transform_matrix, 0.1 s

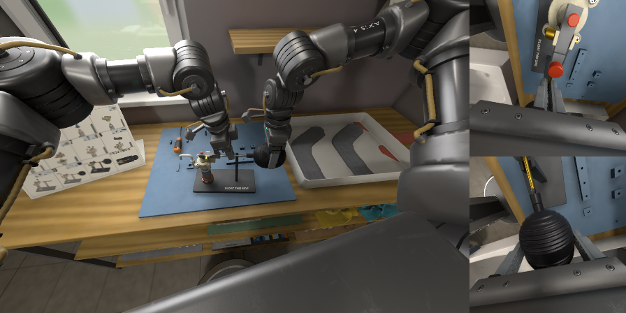R 423 -230 1005, -9 2 -100, 95 -29 -9, 86. L 460 -105 1004, -7 -25 -97, 96 -29 0, 4. Base. Head -16 50. Camera 125 -22 1401, 62 -18 -76, -28 -96 0
right matrix: 0.290 0.953 -0.089 0.423 0.957 -0.289 0.020 -0.230 -0.007 -0.091 -0.996 1.005; gripper: 0.086
left matrix: 0.277 0.958 -0.072 0.460 0.926 -0.287 -0.246 -0.105 -0.256 0.001 -0.967 1.004; gripper: 0.004
base: 0.000 0.000 0.000
head: -0.280 0.865

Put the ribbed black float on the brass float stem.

right matrix: 0.289 0.935 -0.206 0.423 0.957 -0.284 0.054 -0.229 -0.008 -0.212 -0.977 1.006; gripper: 0.083
left matrix: 0.278 0.958 -0.073 0.461 0.926 -0.287 -0.246 -0.104 -0.256 0.001 -0.967 1.003; gripper: 0.000
